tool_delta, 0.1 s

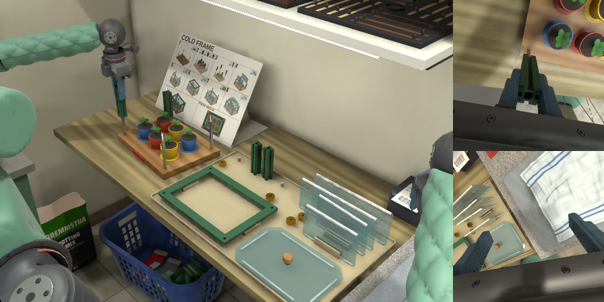R 378 611 675, 15 94 31, 39 23 -89, 110. L -354 739 1470, 0 100 0, 62 0 -79, 24. Base. Camera 920, 0 55 84, 100 0 0

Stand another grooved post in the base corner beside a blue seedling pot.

R500500500 L500500533500500500477 B500500500
